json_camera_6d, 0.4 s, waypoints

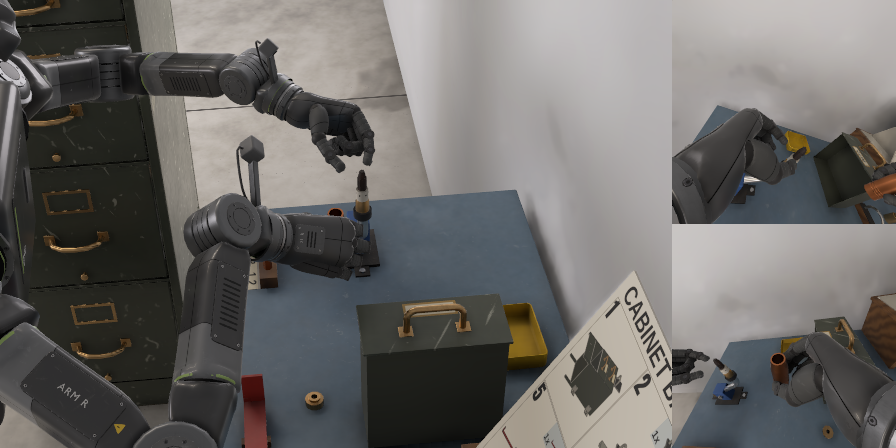R -1 17 1480, 15 9 99, 98 9 -15, 20, tips 15 29 124, 21 65 126, 4 64 125, -12 59 122, -28 61 110. L 25 -95 1651, 32 85 -42, -94 23 -24, 15, tips 15 -25 124, 15 -68 125, 6 -44 74, -10 -40 66, -22 -39 60. Base. Camera 1185, -3 -77 -63
{"right": {"position": [-0.001, 0.017, 1.480], "rotation": [0.100, -0.992, 0.072, 0.984, 0.088, -0.153], "gripper": 0.020, "thumb": [0.015, 0.029, 0.124], "index": [0.021, 0.065, 0.126], "middle": [0.004, 0.064, 0.125], "ring": [-0.012, 0.059, 0.122], "little": [-0.028, 0.061, 0.110]}, "left": {"position": [0.025, -0.095, 1.651], "rotation": [0.107, -0.472, -0.875, -0.943, 0.231, -0.240], "gripper": 0.015, "thumb": [0.015, -0.025, 0.124], "index": [0.015, -0.068, 0.125], "middle": [0.006, -0.044, 0.074], "ring": [-0.010, -0.040, 0.066], "little": [-0.022, -0.039, 0.060]}, "base": [0.000, 0.000, 0.000]}

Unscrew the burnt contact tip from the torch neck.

{"right": {"position": [-0.002, 0.026, 1.476], "rotation": [0.101, -0.992, 0.075, 0.985, 0.089, -0.151], "gripper": 0.005, "thumb": [0.017, 0.045, 0.120], "index": [0.021, 0.053, 0.122], "middle": [0.004, 0.058, 0.122], "ring": [-0.012, 0.059, 0.122], "little": [-0.028, 0.061, 0.110]}, "left": {"position": [0.036, -0.068, 1.636], "rotation": [0.089, -0.526, -0.846, -0.940, 0.237, -0.246], "gripper": 0.015, "thumb": [0.015, -0.025, 0.125], "index": [0.015, -0.068, 0.125], "middle": [0.006, -0.044, 0.075], "ring": [-0.010, -0.040, 0.066], "little": [-0.021, -0.039, 0.059]}, "base": [0.000, 0.000, 0.000]}
